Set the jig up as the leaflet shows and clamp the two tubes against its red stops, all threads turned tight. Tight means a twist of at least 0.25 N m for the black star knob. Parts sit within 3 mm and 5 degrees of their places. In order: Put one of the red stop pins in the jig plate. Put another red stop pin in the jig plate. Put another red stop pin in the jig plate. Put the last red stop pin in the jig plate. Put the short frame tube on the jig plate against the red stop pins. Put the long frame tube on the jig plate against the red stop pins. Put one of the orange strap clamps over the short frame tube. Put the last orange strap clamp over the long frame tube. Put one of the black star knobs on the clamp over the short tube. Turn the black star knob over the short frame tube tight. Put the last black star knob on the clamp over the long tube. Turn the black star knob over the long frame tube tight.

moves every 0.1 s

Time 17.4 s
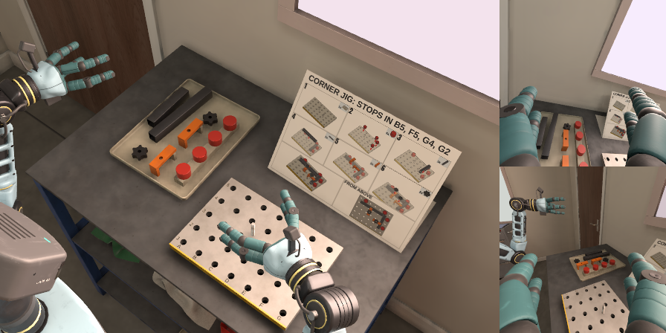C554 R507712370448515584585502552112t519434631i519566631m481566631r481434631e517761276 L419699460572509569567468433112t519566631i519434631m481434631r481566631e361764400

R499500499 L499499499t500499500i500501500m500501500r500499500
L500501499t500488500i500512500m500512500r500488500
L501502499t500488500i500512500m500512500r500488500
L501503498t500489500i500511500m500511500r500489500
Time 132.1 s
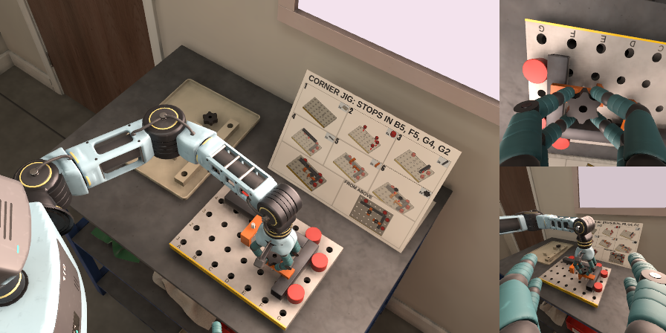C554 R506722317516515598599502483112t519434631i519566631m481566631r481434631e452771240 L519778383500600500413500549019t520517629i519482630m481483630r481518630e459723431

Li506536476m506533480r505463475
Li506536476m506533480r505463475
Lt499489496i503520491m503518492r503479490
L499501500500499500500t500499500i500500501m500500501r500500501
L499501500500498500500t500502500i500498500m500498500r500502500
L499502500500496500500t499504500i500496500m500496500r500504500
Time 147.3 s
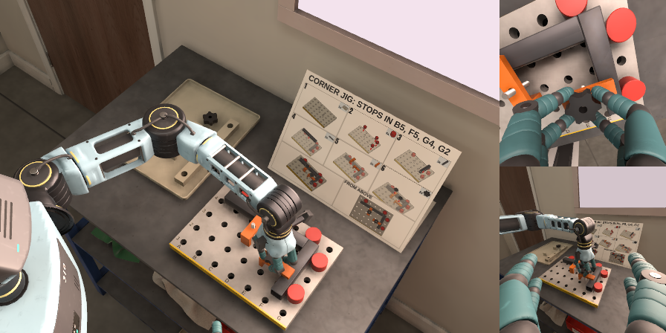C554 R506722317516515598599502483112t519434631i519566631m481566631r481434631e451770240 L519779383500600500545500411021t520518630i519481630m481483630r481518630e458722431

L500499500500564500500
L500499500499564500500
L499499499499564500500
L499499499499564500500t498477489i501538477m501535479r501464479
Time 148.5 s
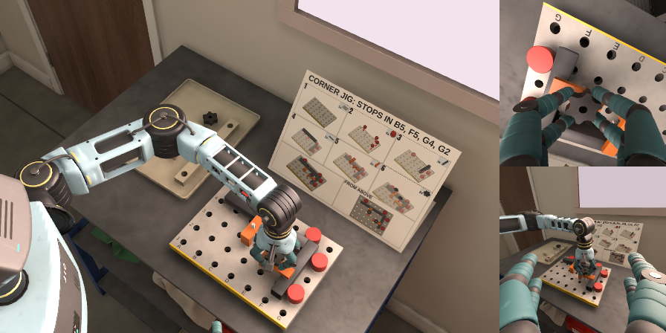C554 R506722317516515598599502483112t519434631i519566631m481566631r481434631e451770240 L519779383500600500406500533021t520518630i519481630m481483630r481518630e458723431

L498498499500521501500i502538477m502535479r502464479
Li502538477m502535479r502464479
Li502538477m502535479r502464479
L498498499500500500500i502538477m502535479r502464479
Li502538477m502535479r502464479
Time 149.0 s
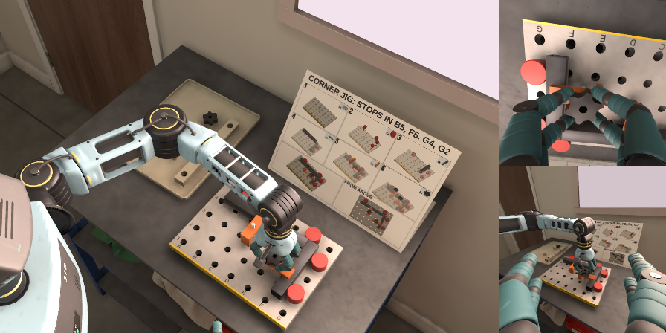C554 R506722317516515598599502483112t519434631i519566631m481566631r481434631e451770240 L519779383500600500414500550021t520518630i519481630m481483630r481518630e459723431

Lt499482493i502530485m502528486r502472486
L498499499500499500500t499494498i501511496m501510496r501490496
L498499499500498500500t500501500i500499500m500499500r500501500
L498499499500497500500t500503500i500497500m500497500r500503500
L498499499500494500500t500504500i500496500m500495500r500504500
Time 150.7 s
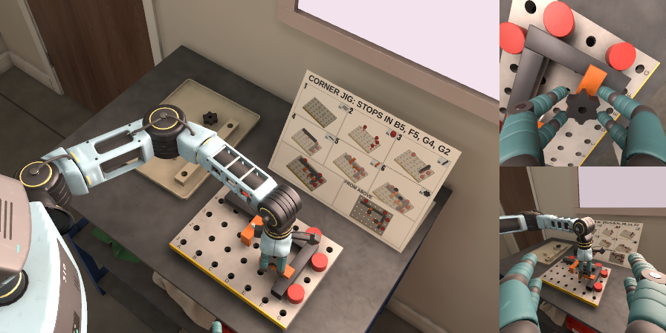C554 R506722317516515598599502483112t519434631i519566631m481566631r481434631e451770240 L519779383500600500492500400038t519527631i519473632m481473631r481528631e458723431

L499499500501434500500
L499499500500434500500
L499500500500435500500
L498500500500435500500e501498499
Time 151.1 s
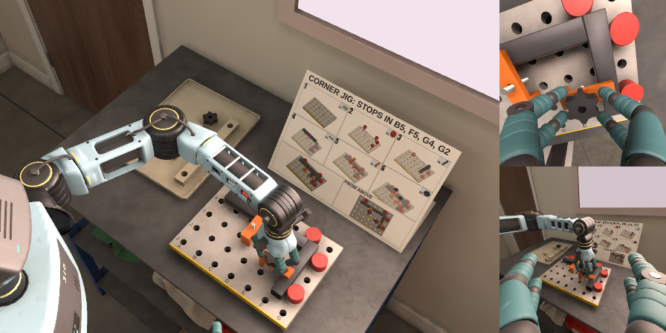C554 R506722317516515598599502483112t519434631i519566631m481566631r481434631e451770240 L519779383500600500559500419038t519527631i519473632m481473631r481528631e459724431

L498500500500435500500
L499499500500434500500
L499499501501434500500
L499499501501435500500
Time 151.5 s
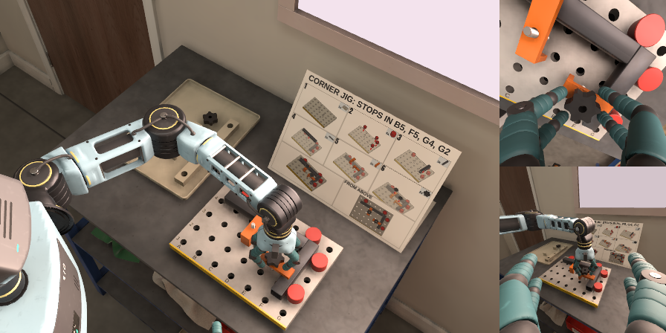C554 R506722317516515598599502483112t519434631i519566631m481566631r481434631e451770240 L519779383500600500600500498038t519527631i519473632m481473631r481528631e459723431

L499499500500435500500
L499500500500435500500
L499500500500435500500
L498500500500435500500
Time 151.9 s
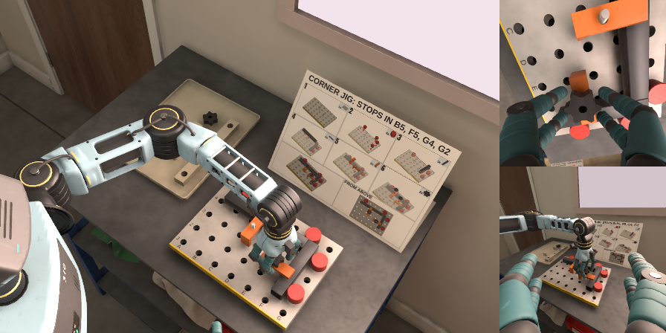C554 R506722317516515598599502483112t519434631i519566631m481566631r481434631e451770240 L519779383500600500571500571038t519527631i519473632m481473631r481528631e459723431

L498499500500434500500
L499499500500434500500e501497499
L499499501500434500500
L499499501500439500500
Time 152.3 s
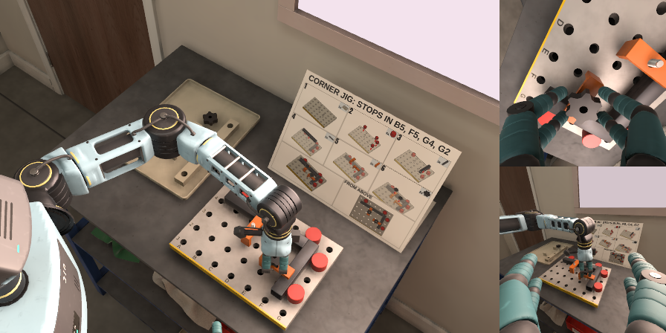C554 R506722317516515598599502483112t519434631i519566631m481566631r481434631e452771240 L519779383500600500497500600038t519527631i519473632m481473631r481528631e459723431

L499499501500457500500t500501500
hold
hold
hold
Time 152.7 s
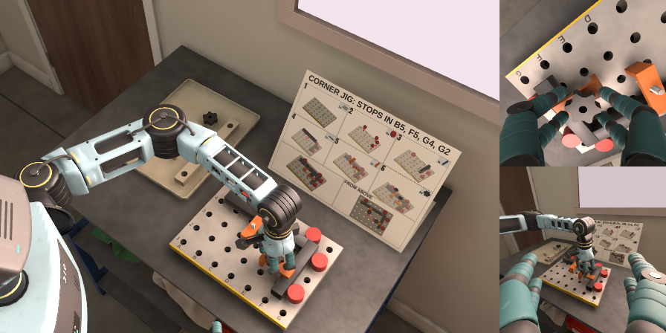C554 R506722317516515598599502483112t519434631i519566631m481566631r481434631e452771240 L519779383500600500469500595039t519528631i519473632m481473631r481528631e459723431

hold
hold
hold
L499500500
L499501500
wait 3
Lt500495500i500506500m500506500r500495500
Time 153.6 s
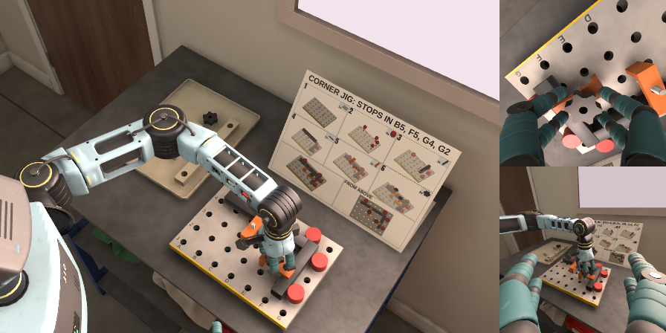C554 R506722317516515598599502483112t519434631i519566631m481566631r481434631e452771240 L519779383500600500469500595039t519528631i519473632m481473631r481528631e459723431

L499499501500501500500
Lt500495500i500506500m500506500r500495500
L499500501500502500500t500495500i500506500m500506500r500495500
L498500500500503500500t500495500i500506500m500506500r500495500
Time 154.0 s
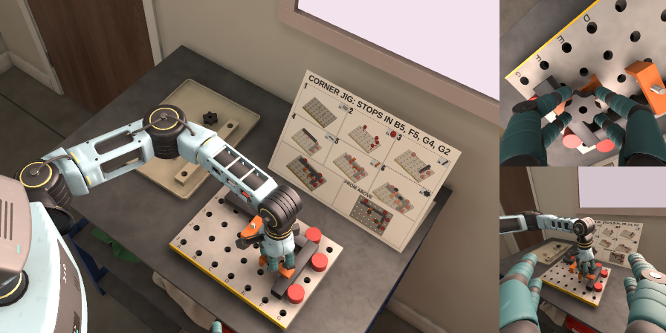C554 R506722317516515598599502483112t519434631i519566631m481566631r481434631e452771240 L519779383500600500471500596027t519522631i519479632m481479632r481522631e459723431

L498500500500506500500t500501500i500501499m500500499r500495500
L498500500500517500500t500491497i500516494m500516494r500485495
L499500500500531500500t499480492i500531485m500530485r500471486
L499499500500546500500t499479491i500532483m500532484r500469484
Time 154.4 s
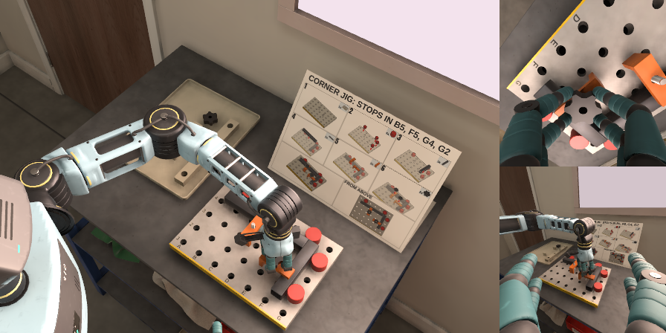C554 R506722317516515598599502483112t519434631i519566631m481566631r481434631e452771240 L519779383500600500484500599023t519520631i519481631m481481631r481520631e459723431

L499499501499557500500t499481492i500531484m500530485
L499499501499562500500t499480491i500534481m500533482r500467482
L499499501500564500500t499477489i500537478m500536479r500464479
L499499500500565499500t499476488i500538476m500538477r500463477
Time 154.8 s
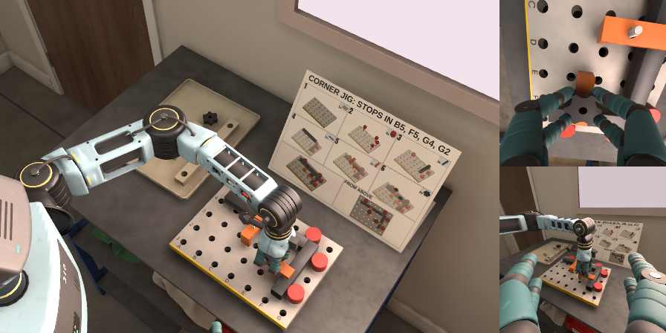C554 R506722317516515598599502483112t519434631i519566631m481566631r481434631e452771240 L519779383499600500559501581020t519518630i519482631m481482631r481519631e459724431

L499499500500565499500t499477489
L499499500500565500500m500537477
L499499500500565500500
L499499500500565500500
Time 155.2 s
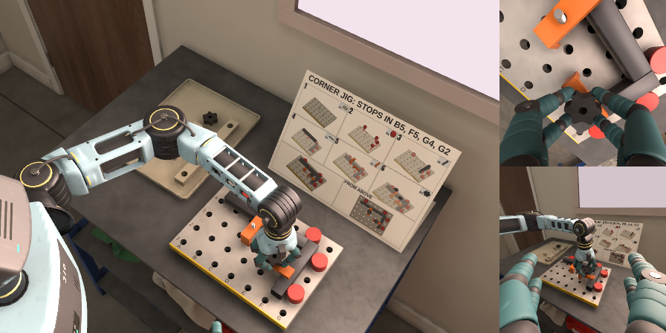C554 R506722317516515598599502483112t519434631i519566631m481566631r481434631e452771240 L519779383499600500597501523020t519518630i519482631m481482630r481519630e459724431

L499499500500565500500
L499499500500564499500
L499499500499564499500
L499499500499565500500e500497500
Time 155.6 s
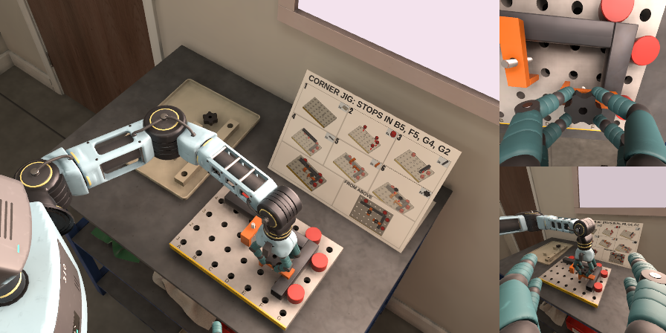C554 R506722317516515598599502483112t519434631i519566631m481566631r481434631e452771240 L519779383500600500579500438020t519518630i519482631m481482630r481518630e458724431

L499499500500565500500
L499499500500565500500
L499499500500565500500
L499499500499565500500
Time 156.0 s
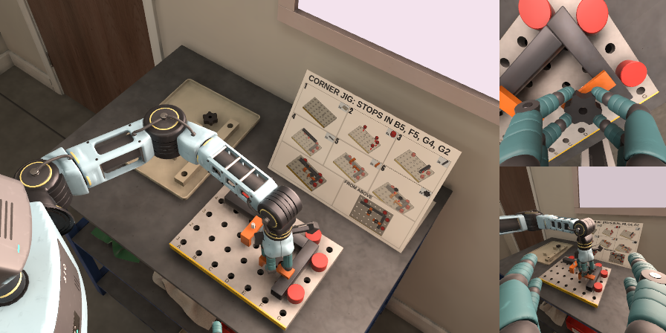C554 R506722317516515598599502483112t519434631i519566631m481566631r481434631e452771240 L519779383499600501510501400020t519518630i519482631m481482630r481519630e459723431

L499499500499564500500
L499499500499564500500
L499499500499565500500
L499499500500565500500
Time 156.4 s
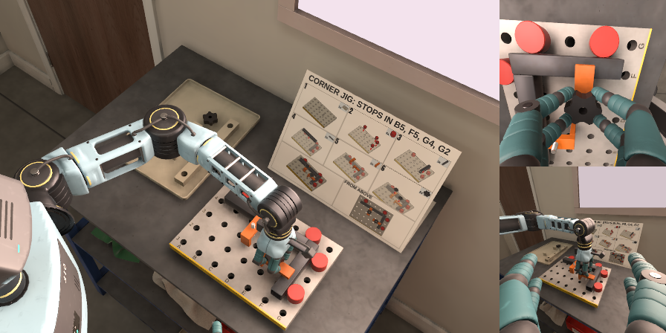C554 R506722317516515598599502483112t519434631i519566631m481566631r481434631e452771240 L519779383500600500435500424020t519518630i519482631m481482630r481519630e459723431

L499499500500565500500
L498499500500564500500
L498499500499565500500
L498499500499565500500
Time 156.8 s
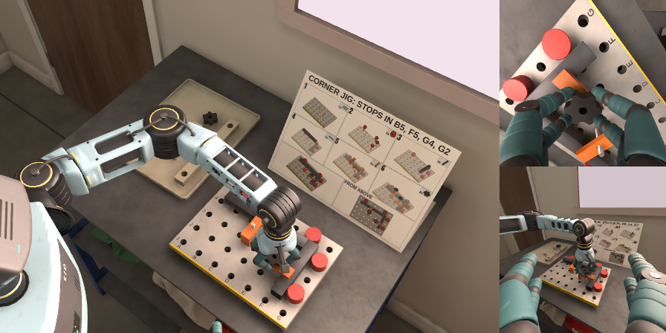C554 R506722317516515598599502483112t519434631i519566631m481566631r481434631e452771240 L519780383500600500400500494020t519518630i519482631m481482630r481519630e458724431

L498499500500561501500
L498498500500542500500
L498498500500521500500
hold
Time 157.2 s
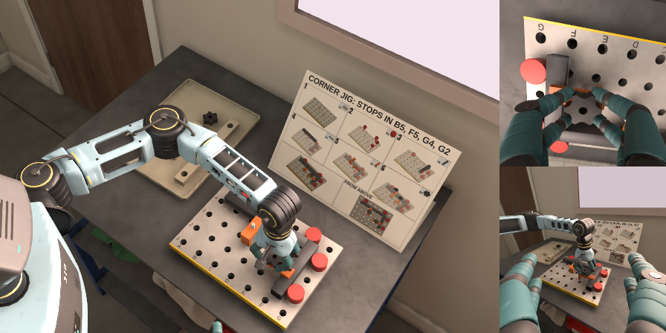C554 R506722317516515598599502483112t519434631i519566631m481566631r481434631e452771240 L519780383500600500413500549020t519518630i519482631m481482630r481519630e458724431

Lt499483493i500531483m500531484r500470484
Lt499484494i500530485m500529485r500471485
Lt499486495i500525489m500524489r500476489
Lt500495498i500509497m500509497r500491497
L498499500500499500500t500501500i500499500m500499500r500501500
L499499500500497500500t500503500i500497500m500497500r500503500
L499499500500494500500t500504500i500496500m500496500r500504500
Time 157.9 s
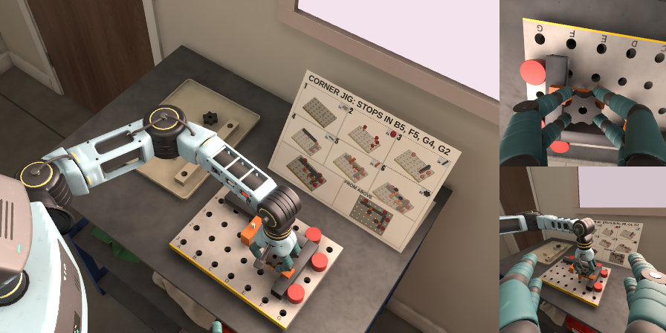C554 R506722317516515598599502483112t519434631i519566631m481566631r481434631e452771240 L519779383500600500412500548025t519521630i519479631m481479631r481521631e458724431

L499499500500485500500t499507501i500492500m500493500r500507500
L499499500500474500500t499507501i500492500m500492500r500507500e502496498
L499500500500459500500t499504501i500496500m500495500r500504500
L499500501500447500500t500501500m500499500
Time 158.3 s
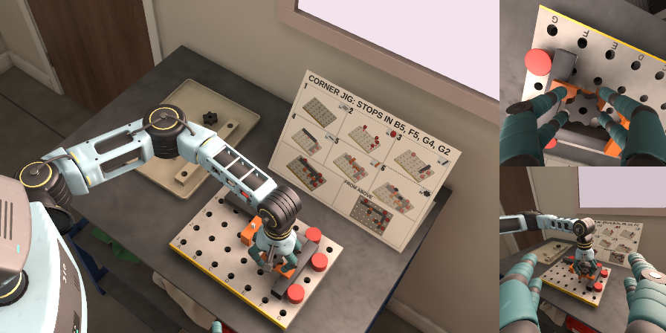C554 R506722317516515598599502483112t519434631i519566631m481566631r481434631e451770240 L519779383500600500402500521040t519528631i519472631m481472631r481528631e458723431

L499499501500440500500
L499499501500437500500
L499499500500437500500
L498500500500437500500
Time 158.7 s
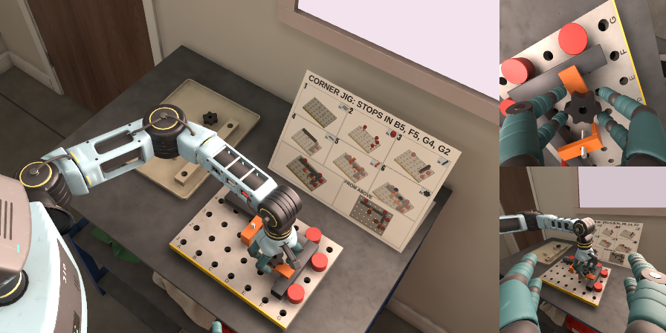C554 R506722317516515598599502483112t519434631i519566631m481566631r481434631e451770240 L519779383500600500415500448040t519528631i519472631m481472631r481528631e459723431

L498500500500437500500
L499500501500437500500
L499499501501437500500
L499499500501437500500
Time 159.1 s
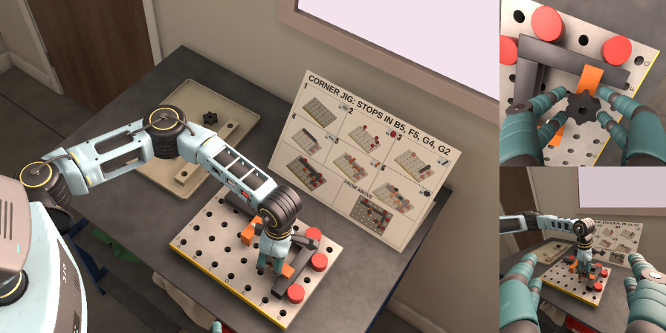C554 R506722317516515598599502483112t519434631i519566631m481566631r481434631e451770240 L519779383500600500476500403040t519528631i519472631m481472631r481528631e458723431

L499499500500437500500
L499499500500437500500
L498500500500437500500
L498500500500437500500e500497500
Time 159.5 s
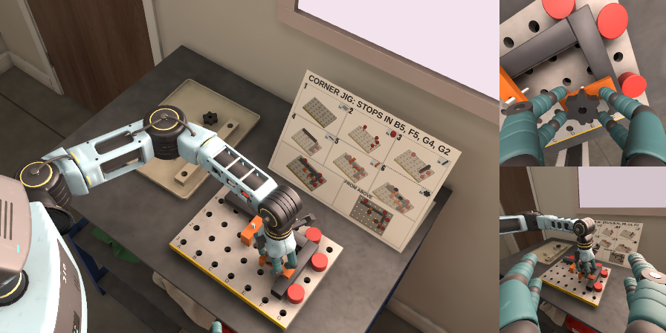C554 R506722317516515598599502483112t519434631i519566631m481566631r481434631e451770240 L519779383500600500552500415040t519528631i519472631m481472631r481528631e459724431

L499500500500437500500
L499499500501437500500
L499499500501437500500
L499499501501437500500
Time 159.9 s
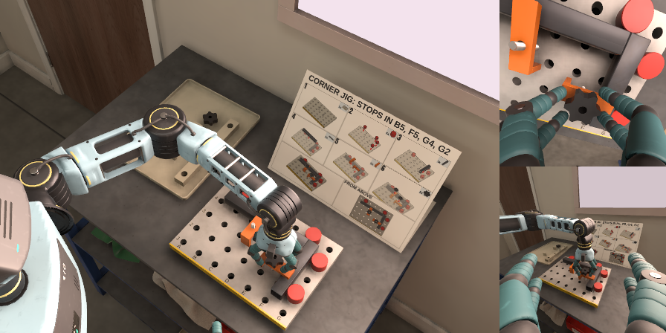C554 R506722317516515598599502483112t519434631i519566631m481566631r481434631e451770240 L519779383500600500597500477040t519528631i519472631m481472631r481528631e459723431

L499499501500437500500
L499500501500437500500
L499500500500437500500
L499500500500437500500
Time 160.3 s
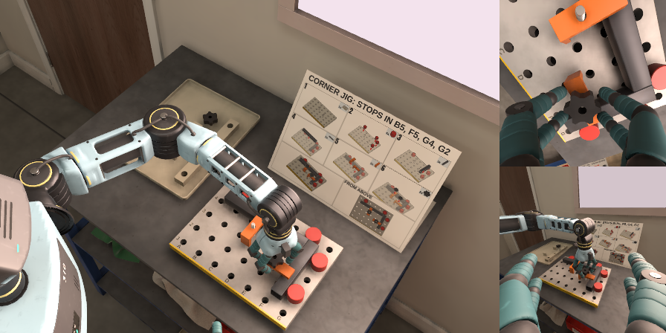C554 R506722317516515598599502483112t519434631i519566631m481566631r481434631e451770240 L519779383500600500585500552040t519528631i519472631m481472631r481528631e459723431

L498499500500437500500
L498499500500437500500
L499499500500437500500
L499499500500437500500
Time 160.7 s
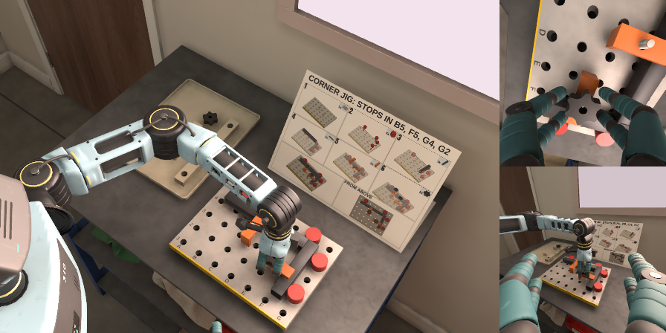C554 R506722317516515598599502483112t519434631i519566631m481566631r481434631e451770240 L519779383500600500523500597039t519528631i519472631m481472631r481528631e459724431

L499500500500437500500e501497499
L499500501500441500500
L499499501500459500500
L499499501500479500500
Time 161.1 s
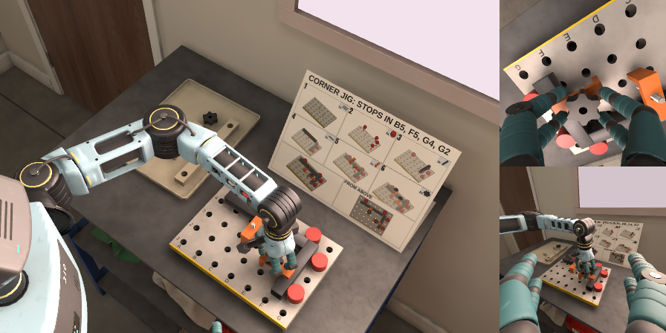C554 R506722317516515598599502483112t519434631i519566631m481566631r481434631e452771240 L519779383500600500460500591040t519528631i519472631m481472631r481528631e459723431

hold
hold
hold
L499499500500501500500t500495500i500506500m500505500r500495500
hold
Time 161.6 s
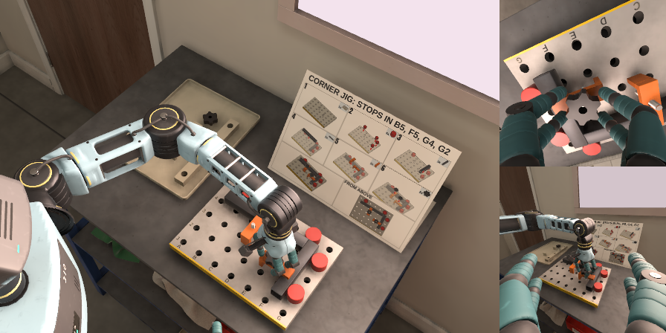C554 R506722317516515598599502483112t519434631i519566631m481566631r481434631e452771240 L519779383500600500450500587037t519527631i519473631m481473631r481527631e459723431

L499499500500502500500t500495500i500506500m500505500
Lt500496500i500506500m500505500r500496500
L498500500500503500500t500498500i500506500m500505500r500496500
L499500500500506500500t500501500i500503500m500501500r500496500
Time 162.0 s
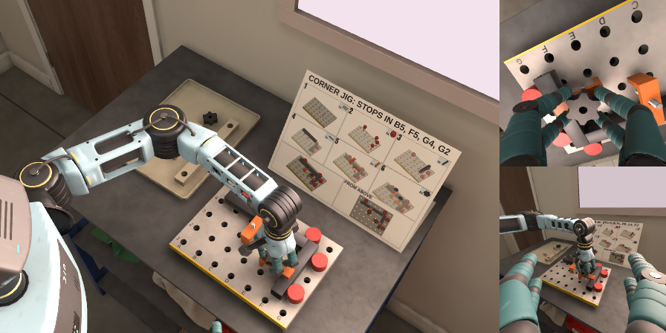C554 R506722317516515598599502483112t519434631i519566631m481566631r481434631e452771240 L519779383499600500452500588027t519522631i519479632m481478631r481522631e459723431

L499500501500518500500t500495499i500508498m500507498r500493499
L499500501500531500500t500485495i500522491m500522492r500479492
L498500501500546500500t500479492i500530485m500529486r500471487
L499500500499555500500i500531483m500530485r500471485
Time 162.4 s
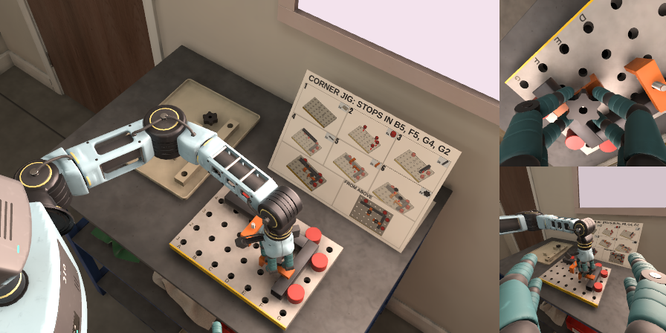C554 R506722317516515598599502483112t519434631i519566631m481566631r481434631e452771240 L519779383499600500484500599021t519519630i519482631m481481631r481520631e459723431

L499499500499561500500t499479491i500534481m500532483r500468483
L499499501500562500500t499477489i500536478m500535480r500465480
L499499501500563499500t499476488i500538476m500536478r500464478
L499499500500562499500t499477489
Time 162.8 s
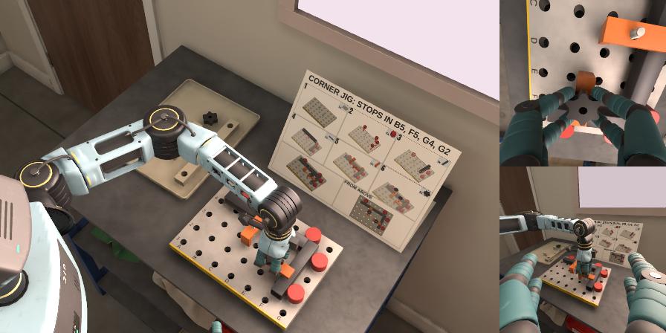C554 R506722317516515598599502483112t519434631i519566631m481566631r481434631e452771240 L519780383499600500556500583020t519518630i519482631m481482630r481519630e459723431

L499499500500562500500i500538477r500464479
L499499500500563500500
L499499500500563500500
L499499500500563500500
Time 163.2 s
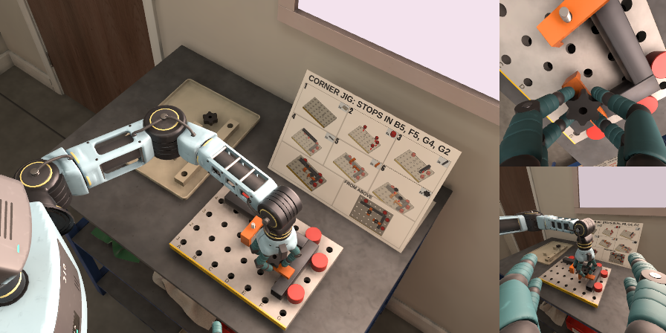C554 R506722317516515598599502483112t519434631i519566631m481566631r481434631e452771240 L519780383499600500598501519020t519518629i519482631m481482630r481519630e459724431

L499499500500563500500
L499499500499563500500
L499499500499562499500
L499499500499562499500
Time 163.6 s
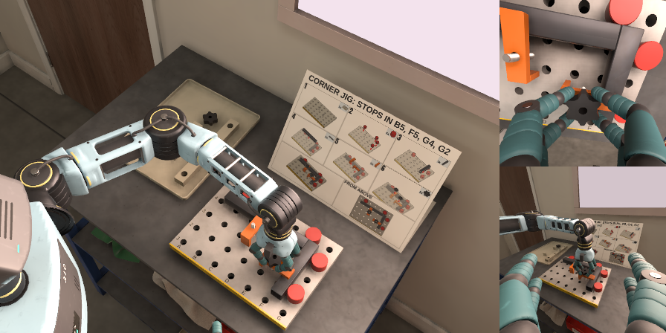C554 R506722317516515598599502483112t519434631i519566631m481566631r481434631e452771240 L519780383499600500583501445020t519518629i519482631m481482630r481519630e459724431

L499499500500562499500
L499499500500563500500
L499499500500563500500e501495499
L499499500499563500500
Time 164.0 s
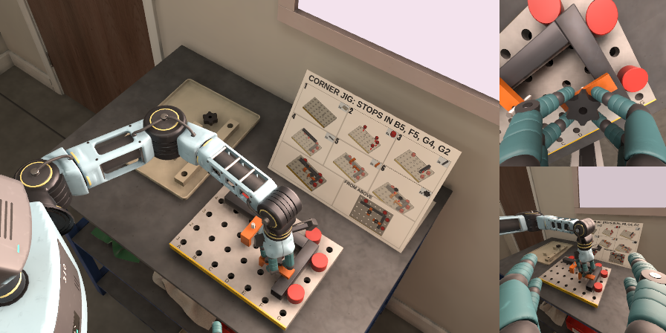C554 R506722317516515598599502483112t519434631i519566631m481566631r481434631e452771240 L519780383500600500521501402020t519518629i519482631m481482630r481519630e459724431

L499499500499563500500
L499499500499562500500
L499499500500562500500
L499499500500563500500
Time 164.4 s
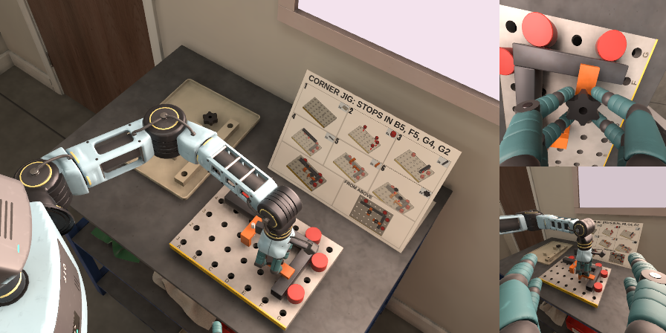C554 R506722317516515598599502483112t519434631i519566631m481566631r481434631e451770240 L519780383500600500446500416020t520518629i519482631m481482630r481519630e459723431

L499499500500563500500t499483493i501531483m501529485r501470485
L499499500499560500500i501532483m501529485
L498499500499542500500t498480492i501535479m501533482r501466481
Lt498478490i501539476m501535479r501463478
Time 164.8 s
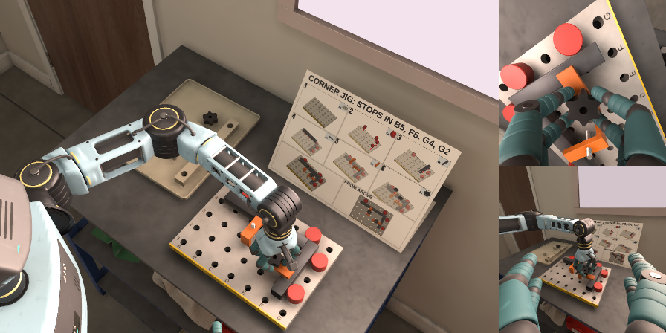C554 R506722317516515598599502483112t519434631i519566631m481566631r481434631e451770240 L519780384500600500405500469020t520518630i519482631m481483630r481520631e458723431

Li501539476m501535479
L498499499i501539475m501535479r501462477
Li501539475m501534479r501462477
L498499499500503500500t499483493i501531484m501527486r501470485
L498498499t499494498i500511496m500510496r500489496
